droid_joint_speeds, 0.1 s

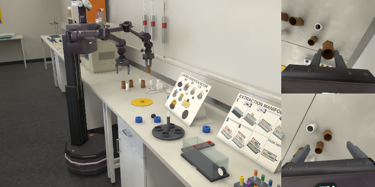R joints 95 -1 -113 90 -67 5 96, 406 64 155, 0 0 -100, -100 8 0, 110. L joints 99 24 -120 61 -71 19 98, 612 222 197, 0 0 -100, 51 86 0, 36. Torso joints 929. Base. Camera 1477 -2276 810, -34 88 -32, 94 35 -2

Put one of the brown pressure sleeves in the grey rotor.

[-0.19, -0.07, -0.13, -0.17, 0.12, -0.11, -0.08, 0.36, 0.00, 0.00, 0.00, -0.01, 0.00, 0.00, 0.00, 1.00, 0.001, 0.000, 0.000, 0.00]
